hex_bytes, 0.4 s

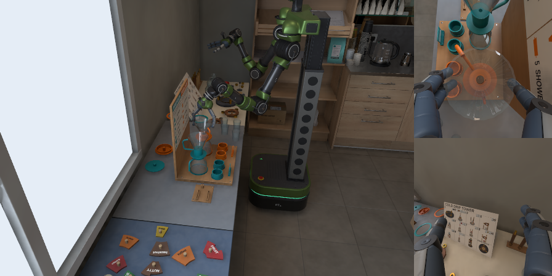R 35 677 2417, -90 34 -26, -28 0 96, 126, tips 0 -75 146, 12 74 147, -12 74 147. L -29 870 1581, -11 89 -44, -97 -1 23, 93, tips 0 53 146, 12 -60 147, -12 -54 147. Base. Camera 1075, 0 52 85, 100 1 0

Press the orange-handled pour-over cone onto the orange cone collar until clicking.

7FD8097FB8008008000008008008008008008008008008007C07FF863800800800613800800800800800800800800800800800800
